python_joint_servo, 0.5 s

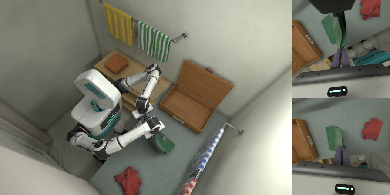R joints 127 1 -99 60 -54 96 86, 471 40 1176, 5 8 -100, -42 -90 -9, 4. L joints 133 29 -92 103 128 -102 51, 348 106 1175, 4 6 -100, -43 -90 -7, 6. Torso joints 355. Base. Camera 583 -324 2303, -24 45 -86, 84 54 5
right.servo_j([2.211, 0.013, -1.721, 1.055, -0.948, 1.679, 1.497])
right.gripper.move(0.004)
left.servo_j([2.319, 0.506, -1.599, 1.798, 2.233, -1.786, 0.894])
left.gripper.move(0.006)
torso.move(0.355)
base.move(0.000, 0.000, 0.000)

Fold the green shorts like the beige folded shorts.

right.servo_j([2.350, -0.006, -1.695, 0.939, -0.888, 1.738, 1.730])
right.gripper.move(0.001)
left.servo_j([2.538, 0.462, -1.702, 1.601, 2.292, -1.919, 0.446])
left.gripper.move(0.005)
